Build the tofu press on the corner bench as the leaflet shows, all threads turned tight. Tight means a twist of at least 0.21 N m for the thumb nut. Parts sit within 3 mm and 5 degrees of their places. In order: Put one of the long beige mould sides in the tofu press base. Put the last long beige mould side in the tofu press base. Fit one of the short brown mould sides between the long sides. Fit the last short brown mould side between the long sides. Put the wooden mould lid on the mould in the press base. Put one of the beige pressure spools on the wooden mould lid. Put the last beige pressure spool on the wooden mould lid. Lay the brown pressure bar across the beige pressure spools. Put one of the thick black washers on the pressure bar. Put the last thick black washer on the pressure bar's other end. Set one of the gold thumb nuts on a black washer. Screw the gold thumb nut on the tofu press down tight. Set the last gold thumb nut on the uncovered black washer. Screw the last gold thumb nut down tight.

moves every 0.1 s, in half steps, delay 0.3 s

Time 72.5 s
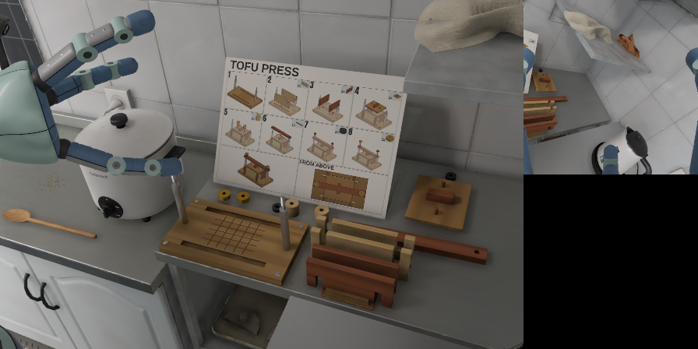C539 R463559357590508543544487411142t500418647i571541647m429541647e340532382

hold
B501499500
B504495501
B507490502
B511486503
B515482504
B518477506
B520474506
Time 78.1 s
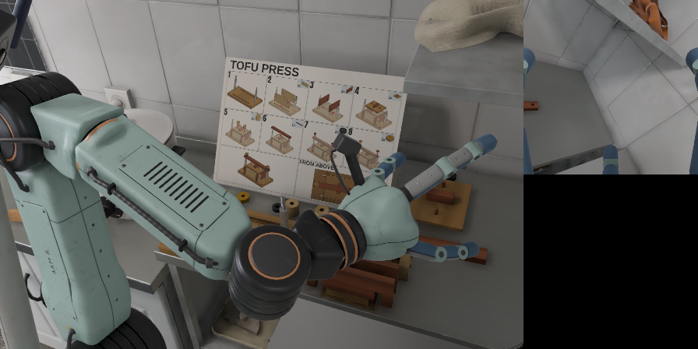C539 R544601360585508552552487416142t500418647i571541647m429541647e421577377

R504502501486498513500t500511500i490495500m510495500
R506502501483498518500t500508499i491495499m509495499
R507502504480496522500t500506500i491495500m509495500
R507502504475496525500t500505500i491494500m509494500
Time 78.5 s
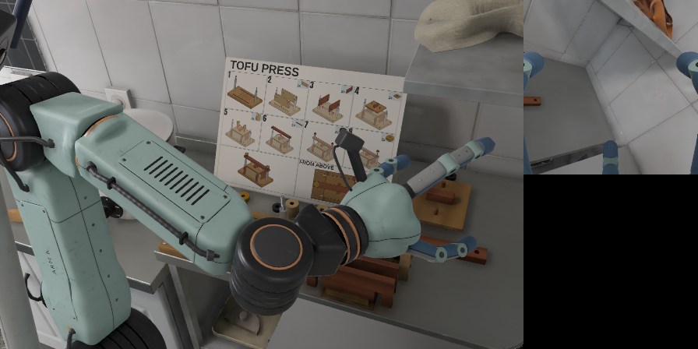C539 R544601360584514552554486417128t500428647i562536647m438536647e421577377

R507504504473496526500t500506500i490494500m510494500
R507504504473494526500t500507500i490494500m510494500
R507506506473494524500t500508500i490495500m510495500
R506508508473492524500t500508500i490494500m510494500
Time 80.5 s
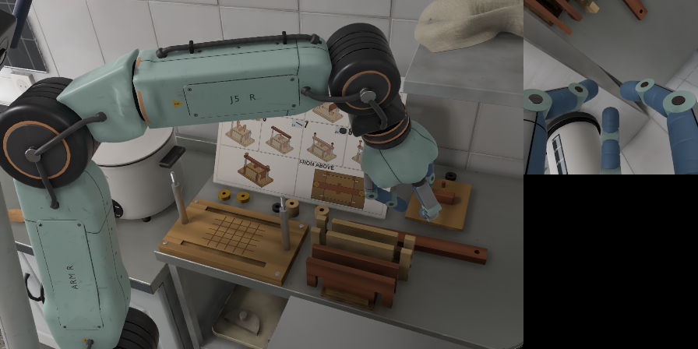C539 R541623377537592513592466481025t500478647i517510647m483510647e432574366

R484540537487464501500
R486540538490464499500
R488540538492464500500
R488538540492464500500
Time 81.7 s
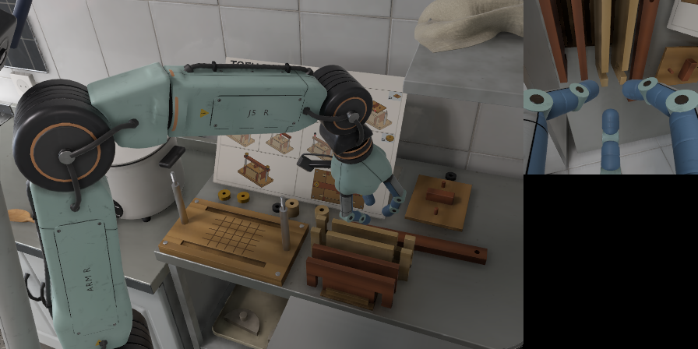C539 R533650404526596513574472561027t500479646i519511646m481511646e436574364

R494538538488470515500
R494536538487472517500
R496532532489476518500
R498524524490480516500
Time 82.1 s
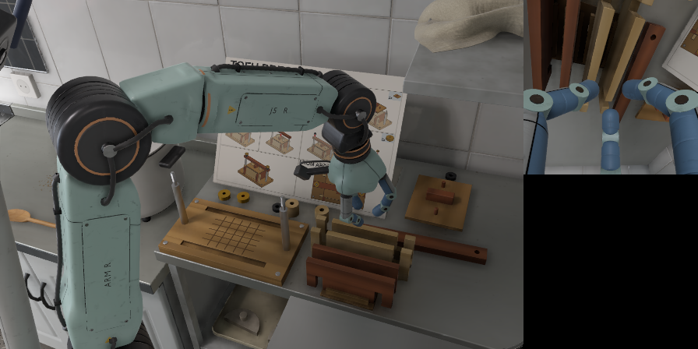C539 R531659412517598508558483580027t500479646i519511646m481511646e444576368

R498516516493484513500
R499512512496490509500
R499506506499496506500
R500502502
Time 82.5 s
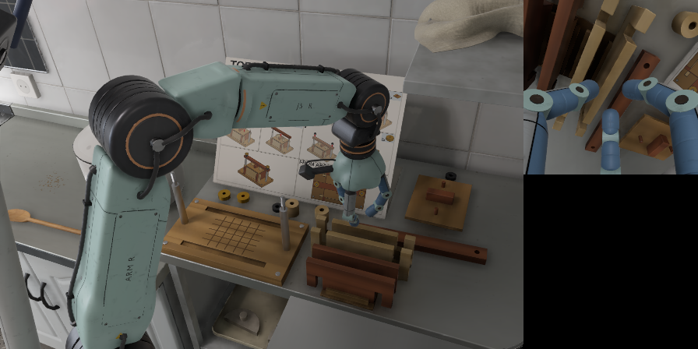C539 R530665418503600501544497590027t500479646i519511646m481511646e454580374

R500500500500500500500
hold
R502502499
R512510495
R522522493500498500500
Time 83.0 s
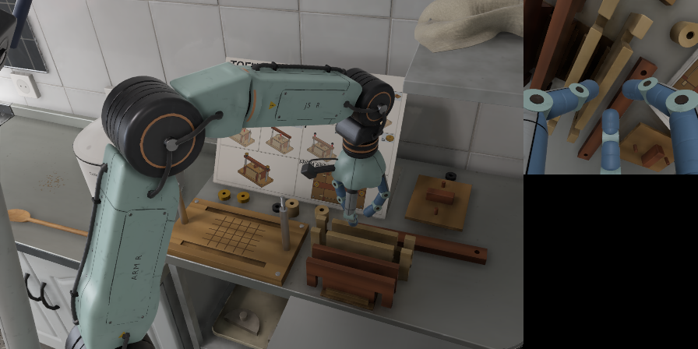C539 R529666420500600500541500591027t500479646i519511646m481511646e457581376

R520528493
R511530497
R504526499
R500522500
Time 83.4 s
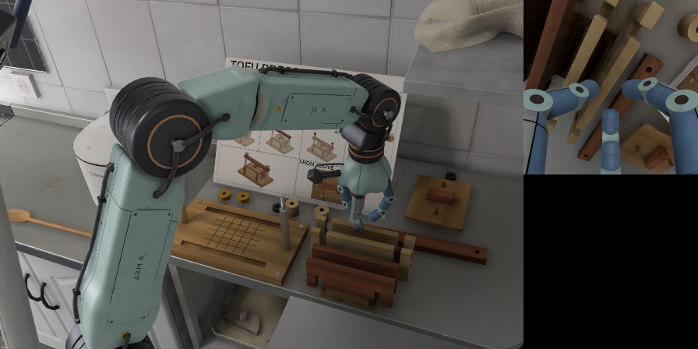C539 R532669418499600500541500591027t500479646i519511646m481511646e459582377

hold
R500502500
hold
hold
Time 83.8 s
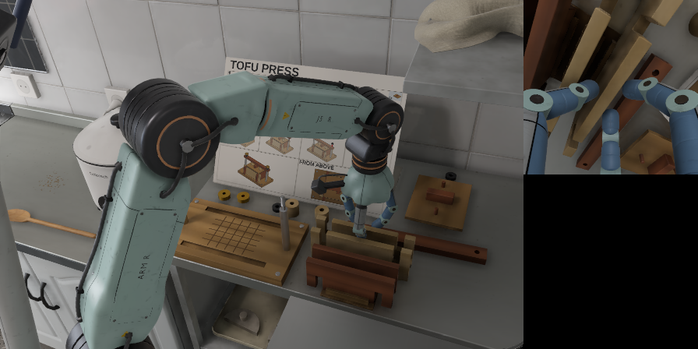C539 R533674418499600500541500591027t500479646i519511646m481511646e462583378

hold
Rt500505500i496498500m504498500
hold
Rt500505500
Rt500505500i496498500m504498500
Rt500501500i499499500m501499500
Rt500510495i487492493m513492493
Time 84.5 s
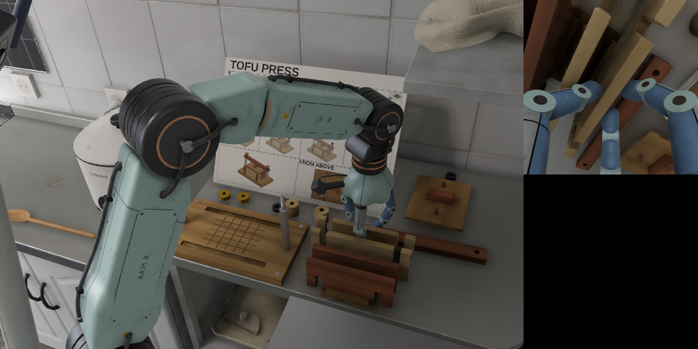C539 R533674418500600500541500591021t500482647i516509646m484509646e462583378

Rt500520488i476485483m524485483
Rt500524485i473483479m527483479
R500496500t500524485i482485485m518485485
R500478500t500525485i484484486m517484486
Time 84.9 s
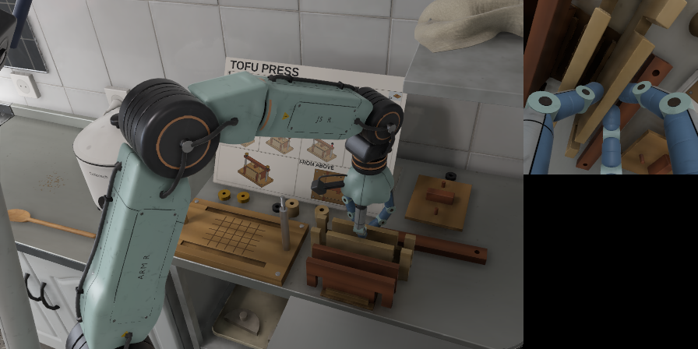C539 R533674418499600500541500591012t500484647i510508645m490508645e462583378

R497460503i484483486m516483486
R482462514
R463474526498500500500
R440482542496500501500i485482486m515482486
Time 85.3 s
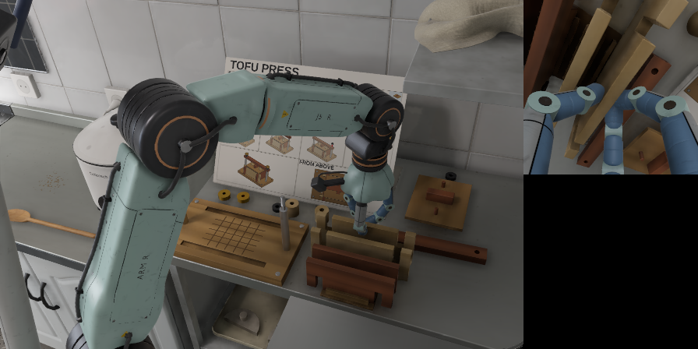C539 R533671418499600500541500591006t500485646i506507643m494507643e461583378

R424488555t500524486i486482487m514482487
R416492561498500501500
R410494562497500503500i488482488m513482488
R407496557497500503500t500524486i489483489m511483489
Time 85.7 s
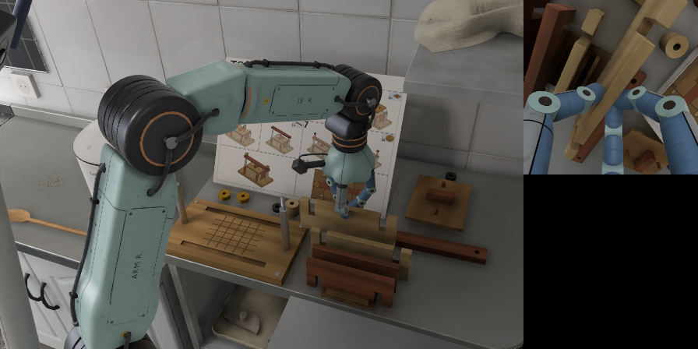C539 R523666425500600498541502591006t500485646i506507643m494507643e456581377

R406500552t500523486i490483490m510483490
R402506543i491484491m509483491
R399510532t500523487i492484491m508484491
R403512525501502502500t500521489i485488488m516488488
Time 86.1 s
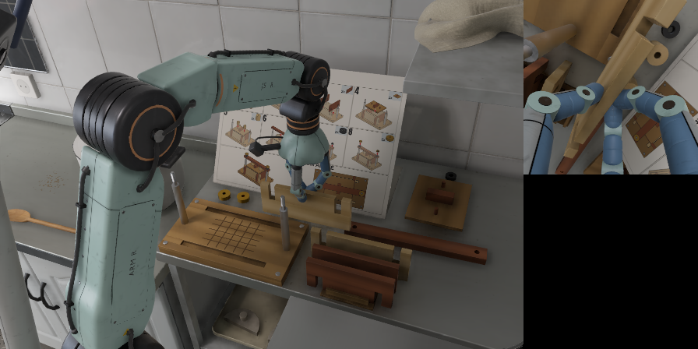C539 R504665438499600496541504591006t500484646i506506643m494506643e450579377

R415512519504502501500t500520489i485489488m515489488
R432512516
R449510512t500519490i486489489m514489489
R473506508m513489489
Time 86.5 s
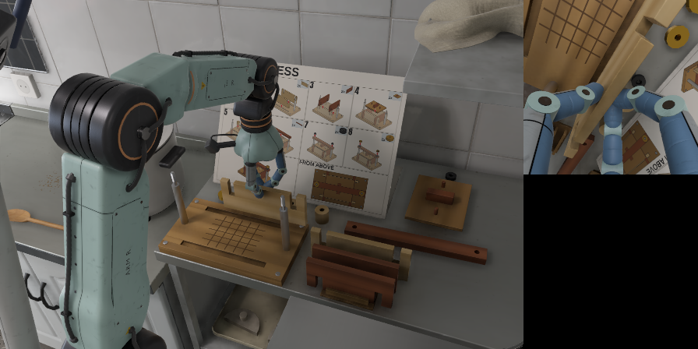C539 R483667445499600496541504591006t500484646i506506643m494506643e445577374

Ri487489490
hold
hold
hold
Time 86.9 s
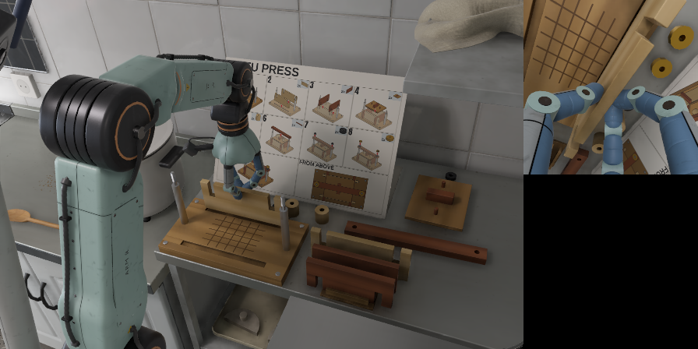C539 R474669447499600497541503591006t500484646i506507643m494507643e443577373

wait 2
R500502500500500502500
R500502502
R500504502i486489489m514489489
R500504500500498500500
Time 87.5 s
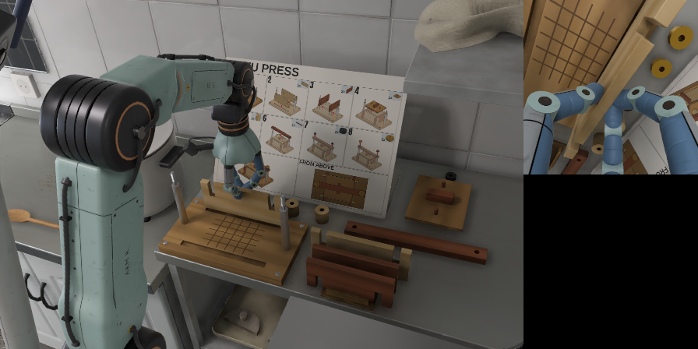C539 R474669447499600498541503591006t500484646i506507643m494507643e443577373

hold
R500504500
R500506500
R500506500
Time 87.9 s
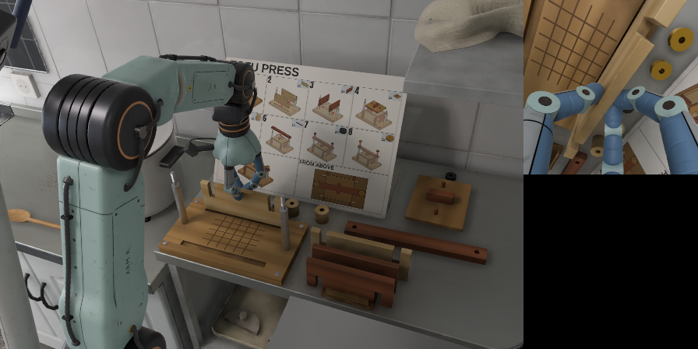C539 R474670447498600497541503591006t500484646i506507643m494507643e443577373

R500506500
R500508500
R500508500
R500506500
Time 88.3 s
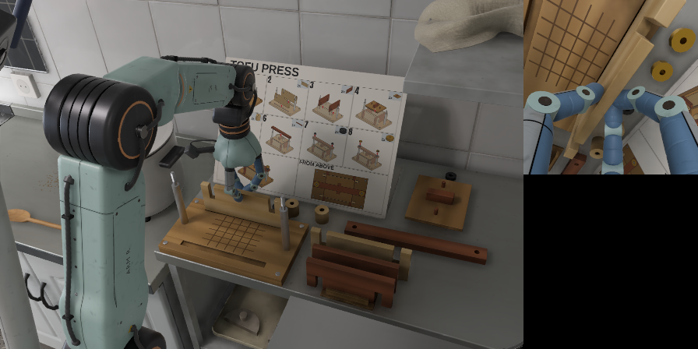C539 R474671447498600497541503591006t500484646i506507643m494507643e444577374

hold
hold
Rt500510495i493494495m507494495
Rt500499500i499500500m501500500
Rt500498500i502501500m498501500
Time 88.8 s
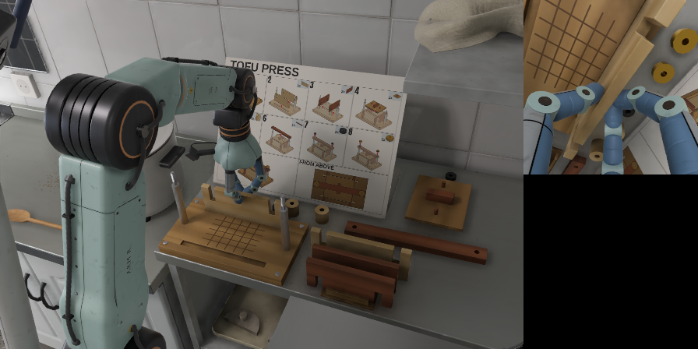C539 R474672447498600497541503591006t500484646i506507643m494507643e444577374

Rt500496500i503502500m497502500
Rt500497500i504502500m496502500
hold
Ri505501501m495501501
Ri506501502m494501502
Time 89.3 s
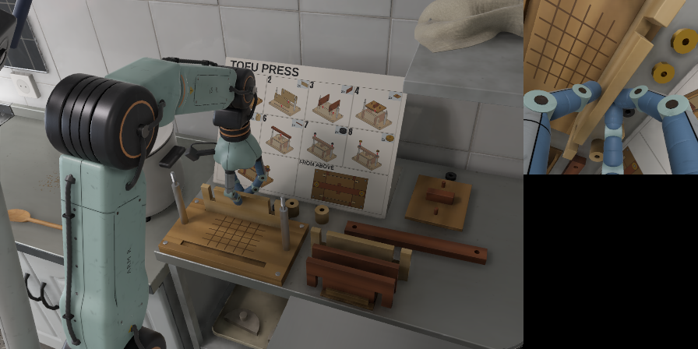C539 R474673447498600497541503591012t500481647i508508643m492508643e444577374

R500490500i506501502m494501502
R500470498i505501502m495501502
R512454495505500497500
R530452489511500490500
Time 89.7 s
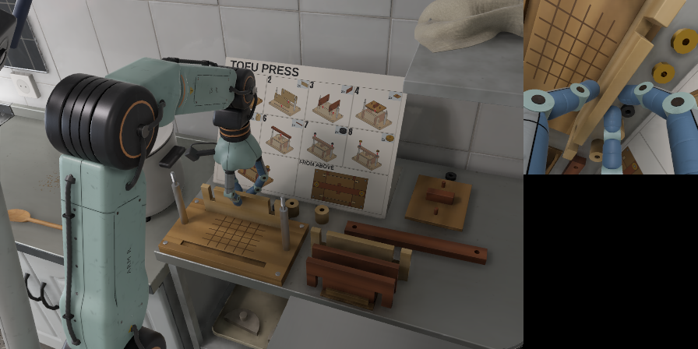C539 R474673447498600497541503591020t500479647i514510645m486510645e444577374

R550454482518500486500i502500501m499500501
R566454476523500483500
R578456468523500481500
R584464464520500480500m499500500
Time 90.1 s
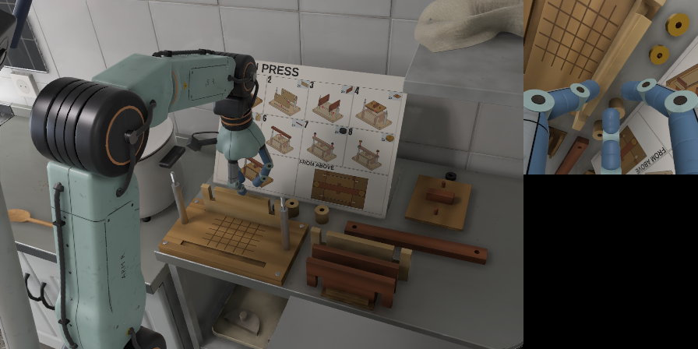C539 R478663446502600503540496591024t500479647i517510646m483510646e442576370

R585474458513500483500
R585484451503500488500
R580500444495500495500
R576518439492502500500
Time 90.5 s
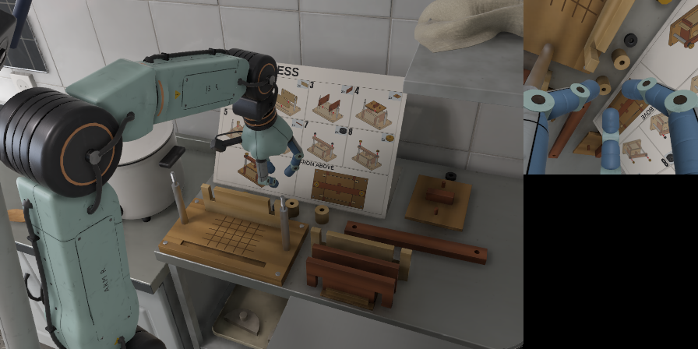C539 R496655439515597519539477589026t500479647i518510647m482510647e436573360

R568530437488502505500
R562538435485500511500
R557538440484500514500
R545532452483502516500
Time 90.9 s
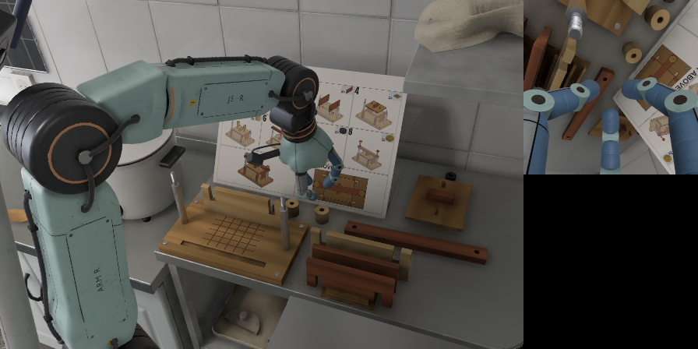C539 R513656426517597516538478590026t500479647i518510647m481510647e436574362

R534524465483500516500
R522514479488500514500
R511508488492500508500
R503504495
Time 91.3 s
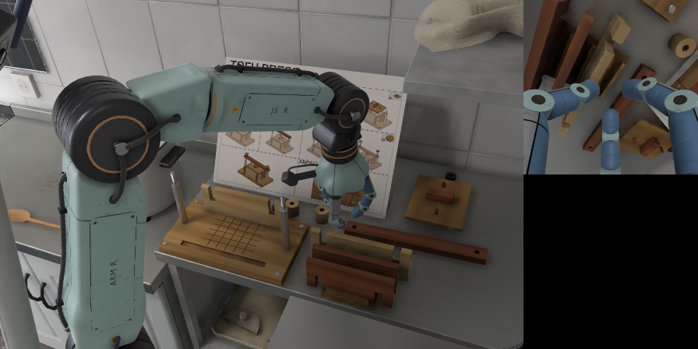C539 R523663414505600505540493591026t500479647i518510647m481510647e446576369

hold
hold
R512514495
R523528491
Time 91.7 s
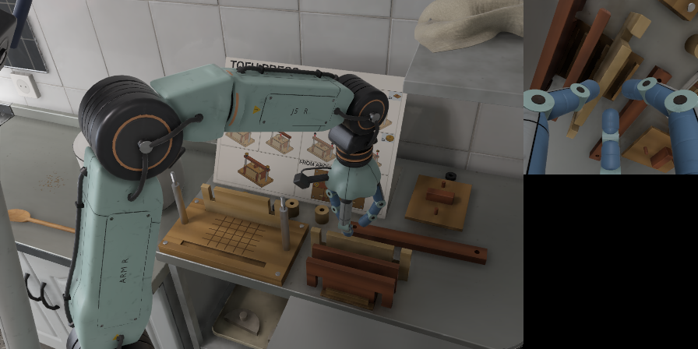C539 R526664412500600500540500592026t500479647i518510647m481510647e452578372

R521536491
R514534493
R505530497500502500500
R502522500
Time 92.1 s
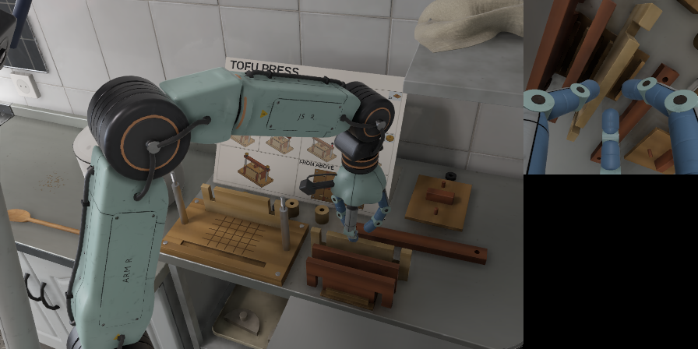C539 R529668411500600500540500592026t500479647i518510647m481510647e454579373

R500512500
hold
hold
hold
